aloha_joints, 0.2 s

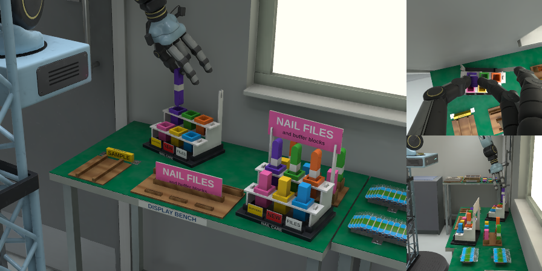R joints -22 44 -17 116 -53 1 166, 734 46 1025, 38 -14 -92, -20 -98 6, 12, tips 0 -19 176, 30 94 177, 0 16 177, -30 94 176. Torso joints 717. Camera -756 -957 1605, 78 48 -41, 53 -85 2
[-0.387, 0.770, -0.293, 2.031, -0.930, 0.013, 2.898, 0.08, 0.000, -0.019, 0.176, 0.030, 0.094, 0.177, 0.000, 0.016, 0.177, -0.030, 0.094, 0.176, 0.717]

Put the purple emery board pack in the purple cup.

[-0.392, 0.777, -0.299, 2.029, -0.927, 0.007, 2.898, 0.00, 0.000, -0.013, 0.173, 0.030, 0.094, 0.177, 0.000, 0.006, 0.173, -0.030, 0.094, 0.177, 0.717]
